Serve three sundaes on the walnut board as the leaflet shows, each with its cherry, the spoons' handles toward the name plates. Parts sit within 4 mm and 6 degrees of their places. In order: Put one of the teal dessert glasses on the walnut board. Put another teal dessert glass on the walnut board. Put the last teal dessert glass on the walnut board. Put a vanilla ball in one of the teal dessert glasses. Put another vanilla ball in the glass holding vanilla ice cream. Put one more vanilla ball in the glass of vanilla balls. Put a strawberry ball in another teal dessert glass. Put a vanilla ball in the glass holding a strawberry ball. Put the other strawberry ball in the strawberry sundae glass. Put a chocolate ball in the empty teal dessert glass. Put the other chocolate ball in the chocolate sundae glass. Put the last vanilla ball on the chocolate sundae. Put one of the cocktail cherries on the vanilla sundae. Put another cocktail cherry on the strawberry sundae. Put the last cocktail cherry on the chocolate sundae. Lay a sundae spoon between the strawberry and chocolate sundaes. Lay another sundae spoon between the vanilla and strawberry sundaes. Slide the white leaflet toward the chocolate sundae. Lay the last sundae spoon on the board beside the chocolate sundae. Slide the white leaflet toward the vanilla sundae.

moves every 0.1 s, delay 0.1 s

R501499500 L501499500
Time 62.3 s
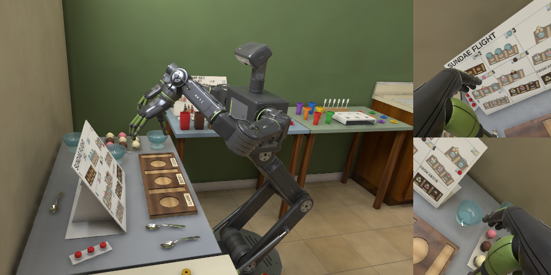C522 R444619608500600500408500462096t515488623i521606624m504606625r487607622l472604602e469602688 L456605509499600500593501538096t515512623i521394624m504394625r487393622l472396602e535591478

R507500494496500496500
R515501483489500490500
R523501474483501484500
R529500470479503479500
R533494468477505474500
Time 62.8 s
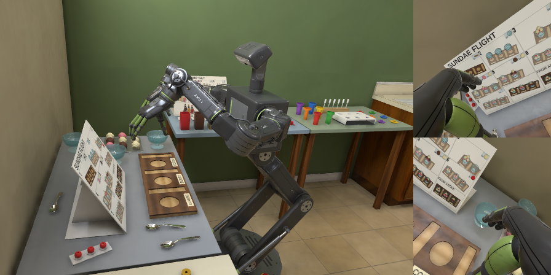C522 R452620599517597482408509462096t515488623i521606624m504606625r487607622l472604602e469604687 L456605509499600500593501538096t515512623i521394624m504394625r487393622l472396602e535591478

R536488467475507469500
R536482468475509465500
R533477471476510464500
R527471475478511463500
R522468479480512462500
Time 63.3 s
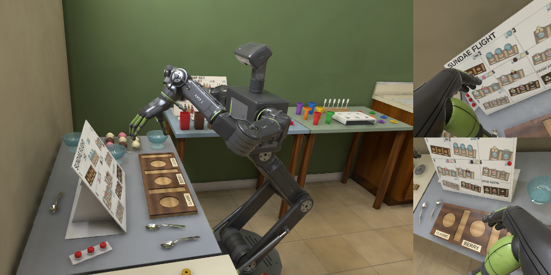C522 R471610582559555441420547463096t515488623i521606624m504606625r487607622l472604602e468611685 L456605509499600500593501538096t515512623i521394624m504394625r487393622l472396602e535591478

R515466482482512461500
R510464485484512460500
R503464488485512460500e502507500
R497465490486513460500
R490466494487513460500
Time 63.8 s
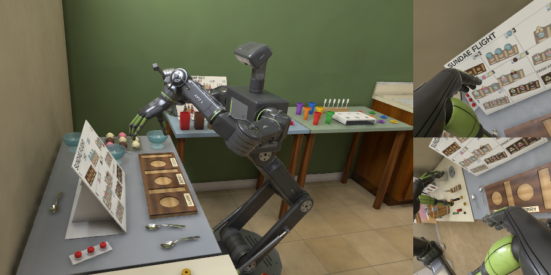C522 R477589572559487420460582458096t515488623i521606624m504606625r487607622l472604602e469617684 L456605509499600500593501538096t515512623i521394624m504394625r487393622l472396602e535591478

R486468496488512460500
R480471499489512460500
R476474500489512459500
R472479503489512459500
R469483505489512459500
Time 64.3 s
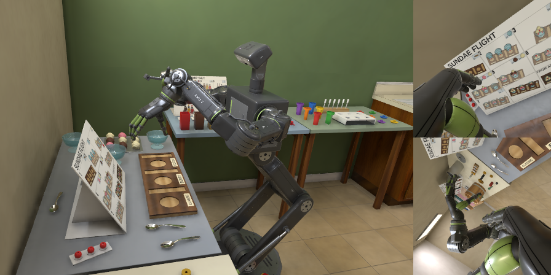C522 R464572571511442419514582444096t515488623i521606624m504606625r487607622l472604602e470618686 L456605509499600500593501538096t515512623i521394624m504394625r487393622l472396602e535591478

R466488508489512459500
R464492510489512459500
R471496509491509467500
R483498507494506480500
R490501504497504488500
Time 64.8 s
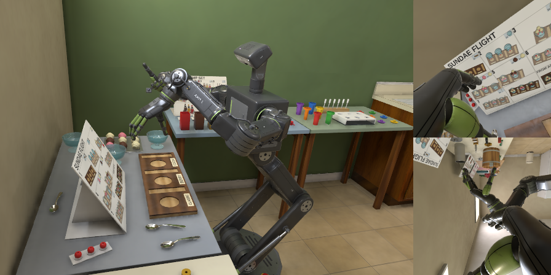C522 R445567575455442432548548426096t515488623i521606624m504606625r487607622l472604602e473611692 L456605509499600500593501538096t515512623i521394624m504394625r487393622l472396602e535591478

R492501503498503490500
R492501503498503490500e503485506
R492500503498503491500e503483506
R493500504497502491500e504481506 Le498501501
R495500502497501491500e505473505 Le499501501
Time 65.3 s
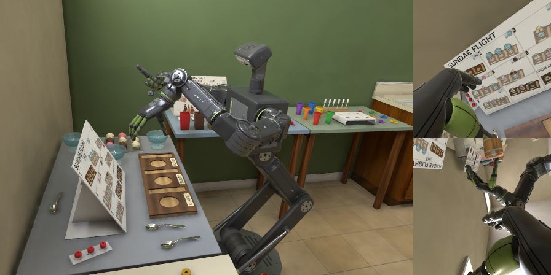C522 R439568577441449438551536422096t515488623i521606624m504606625r487607622l472604602e475603696 L456605509499600500593501538096t515512623i521394624m504394625r487393622l472396602e535592478

R493501503497503489500e508463506
R487504506496505485500e509464505
R483507509495506481500
R481508510494507479500
R480511511493508476500
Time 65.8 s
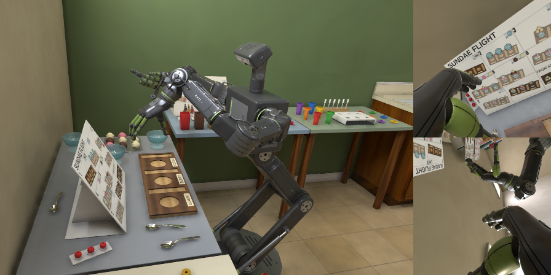C522 R431571580424463446552515416096t515488623i521606624m504606625r487607622l472604602e478588699 L456605509499600500593501538096t515512623i521394624m504394625r487393622l472396602e535592478

R475518515491511469500
R473525519489513463500
R474530522488515461500e507481500
R478534524488516461500e505487499
R482537525488517461500e502497500
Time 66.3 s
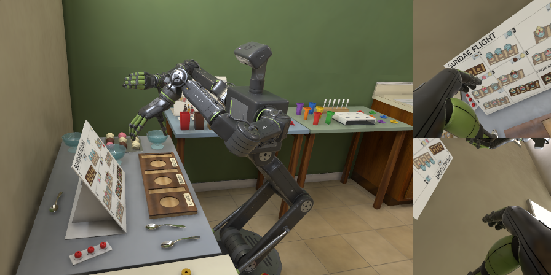C522 R416586590405510469527473408096t515488623i521606624m504606625r487607622l472604602e482579699 L456605509499600500593501538096t515512623i521394624m504394625r487393622l472396602e535592478

R487539525487518461500e500507503
R493542525488519462500e499510503
R498543526489520462500e499509502
R504543526489521463500
R510543526490523463500e500508503
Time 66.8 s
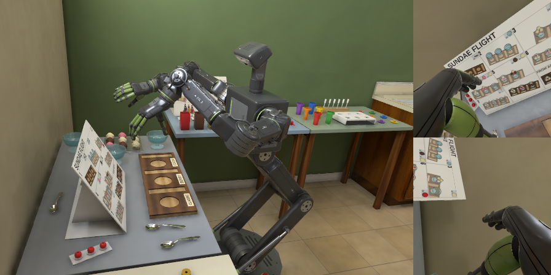C522 R411610605428569491467455417096t515488623i521606624m504606625r487607622l472604602e482581701 L456605509499600500593501538096t515512623i521394624m504394625r487393622l472396602e535592478

R515542526491524464500
R519539525492524466500
R521533522495522470500
R522528520497520473500
R522522517498518477500
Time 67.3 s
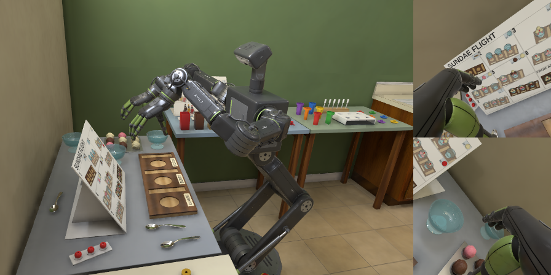C522 R422633619480598500417483447096t515488623i521606624m504606625r487607622l472604602e483585702 L456605509499600500593501538096t515512623i521394624m504394625r487393622l472396602e535592478

R519516512498514483500
R511507506499507491500
hold
hold
hold
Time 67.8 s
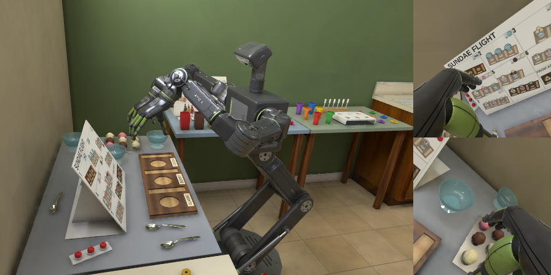C522 R428639624500600500407500462096t515488623i521606624m504606625r487607622l472604602e484586703 L456605509499600500593501538096t515512623i521394624m504394625r487393622l472396602e535592478

hold
hold
hold
R502498499
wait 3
R502497513
R504494527
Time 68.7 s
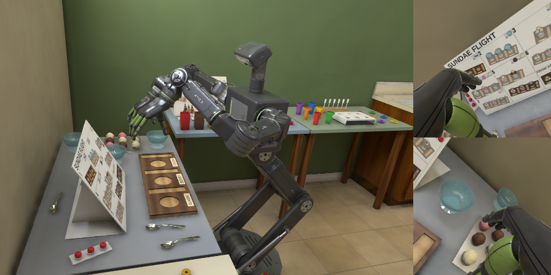C522 R428638624500600500408500462096t515488623i521606624m504606625r487607622l472604602e484586703 L456605509499600500593501538096t515512623i521394624m504394625r487393622l472396602e535592478

R505492540
R506492547
R506492548
R506492545
R505493538501501499500
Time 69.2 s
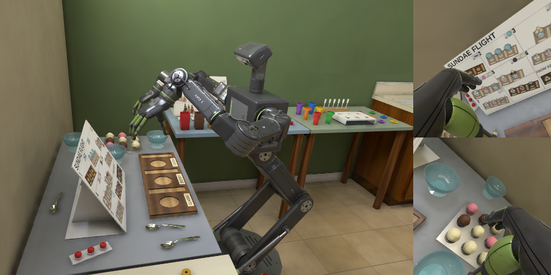C522 R430635646500600499407500462096t515488623i521606624m504606625r487607622l472604602e498597715 L456605509499600500593501538096t515512623i521394624m504394625r487393622l472396602e535592478

R504495529
R502496515501500500500
hold
hold
R502499499
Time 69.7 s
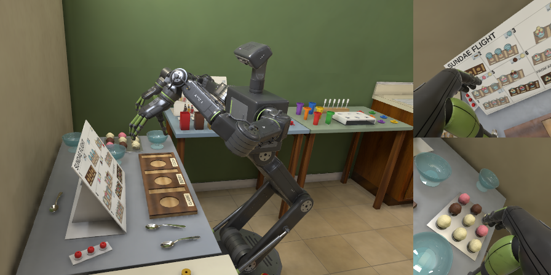C522 R431633657500600500407500462096t515488623i521606624m504606625r487607622l472604602e505604719 L456605509499600500593501538096t515512623i521394624m504394625r487393622l472396602e535592478

hold
R501495500e499498500 L502495500e501493499
R501487500e499490500 L502487500e501486499
R501479499e500481500 L502479499e501480500
R502475499e499477500 L501475499e500477501
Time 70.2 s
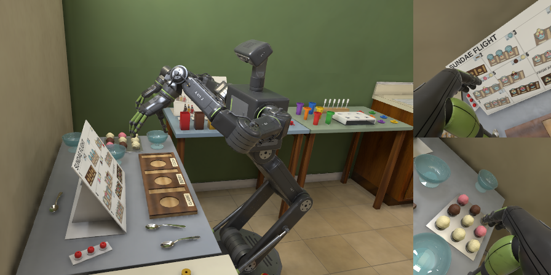C522 R431631657500600501407500463096t515488623i521606624m504606625r487607622l472604602e505602719 L456603509499600500593501538096t515512623i521394624m504394625r487393622l472396602e535589478

R502475499e499479499 L501475499e499478501
R501476499e499480499 L502476500e499479501
R501477499e499480500 L502478500e499480500
R501478500e500479500 L501479499e500480500
R501478500e500479500 L501479499e500480500
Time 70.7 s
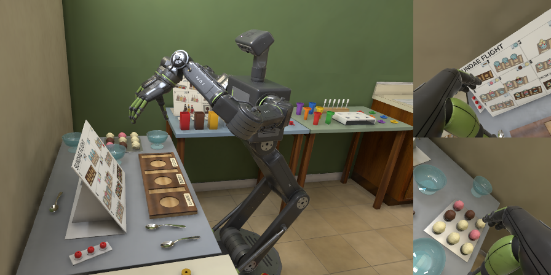C522 R431617657500600500407500463096t515488623i521606624m504606625r487607622l472604602e505591719 L456589509499600500593501538096t515512623i521394624m504394625r487393622l472396602e535577478

R502480499e500480500 L502480499e500480500
R502480499e500480500 L502480499e500481500
R502482500e501480500 L502482500e500482499
R501488500e501484500 L502488500e501486499
L501496499
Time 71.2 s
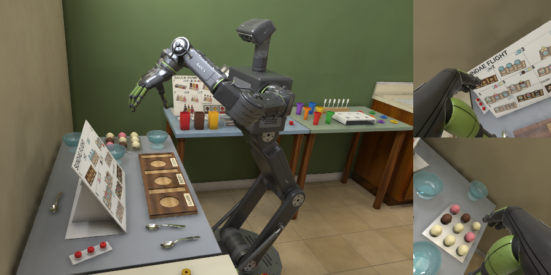C522 R431607657500600501407500463096t515488623i521606624m504606625r487607622l472604602e505580719 L456579509499600500593501538096t515512623i521394624m504394625r487393622l472396602e535567478

R502499499
L502499499
hold
hold
B502500503
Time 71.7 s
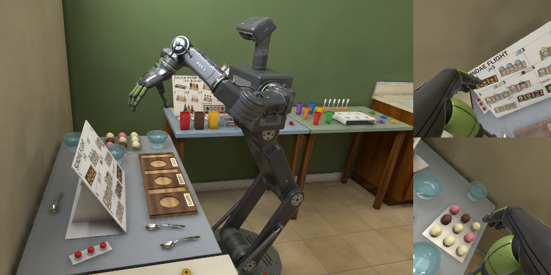C522 R431607657500600501407500463096t515488623i521606624m504606625r487607622l472604602e505578719 L456579509499600500593501538096t515512623i521394624m504394625r487393622l472396602e536565478

B510501515
B521503533
B531506549
B538507560
B541508565
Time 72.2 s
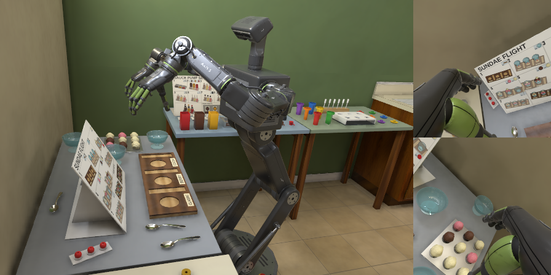C522 R421607642500600500411500455096t515488623i521606624m504606625r487607622l472604602e489578709 L459579497499600499589501546096t515512623i521394624m504394625r487393622l472396602e539565471

B540508564
B536507557
B527505544
B517503527
hold
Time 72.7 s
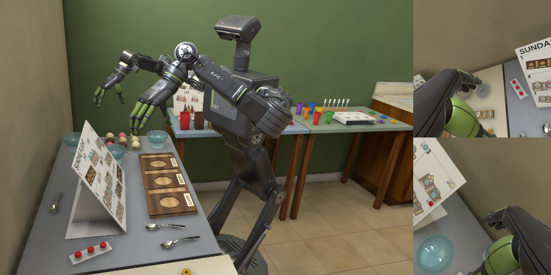C522 R397607594500600501423501436096t515488623i521606624m504606625r487607622l472604602e451578679 L466580461499600500576500565096t515512623i521394624m504394625r487393622l472396602e552565457

hold
hold
hold
hold
hold
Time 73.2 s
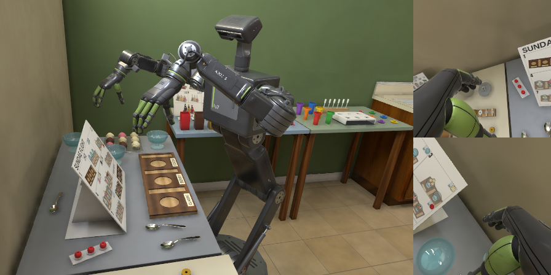C522 R397607594500600500424500435096t515488623i521606624m504606625r487607622l472604602e448578676 L467579461499600500576501565096t515512623i521394624m504394625r487393622l472396602e552565456

hold
hold
hold
hold
Ri500501500
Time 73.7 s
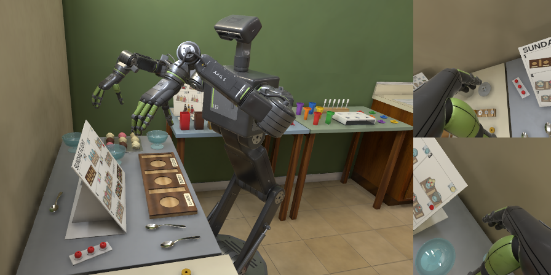C522 R397607593500600501424500435096t515488623i521606624m504606625r487607622l472604602e448578676 L467579461499600500576501565096t515512623i521394624m504394625r487393622l472396602e552565456

R501499499t500496499i500506498m500503499r500501500 L501500499
Rt497487494i500515492m500510494r500506497l500503498
Rt500481488i500518489m500514491r500514491l500507495
Rt503481486i500516488m500520485r500516488l498515488
Rt503487489i500511490m500514489r500517487l498516486
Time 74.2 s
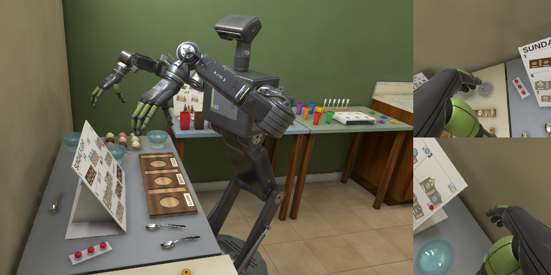C522 R397607593500600501424501435096t514472615i521621616m504618618r487616616l472608600e448578675 L467580461499600500576501565096t515512623i521394624m504394625r487393622l472396602e552565456

Ri500506493m500509492
Rt497498497m500503497r500507495
Rt497500499l499504495
R499501501500502500500t499500500r500501499
R491508505501508500500t501500500
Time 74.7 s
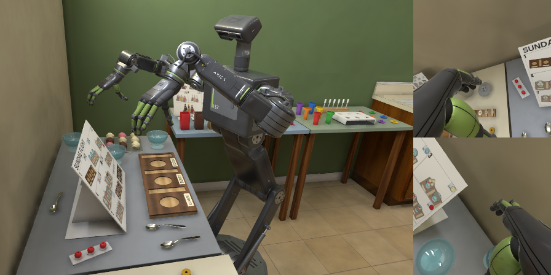C522 R397607593500600501423500436096t514464606i521629607m504630608r487631605l470623585e448578675 L467579461499600500576501565096t515512623i521394624m504394625r487393622l472396602e552565456

R482517509501514499500
R474524512501520498500
R469528515501523498500
R467529516501524499500
R467530516501525499500
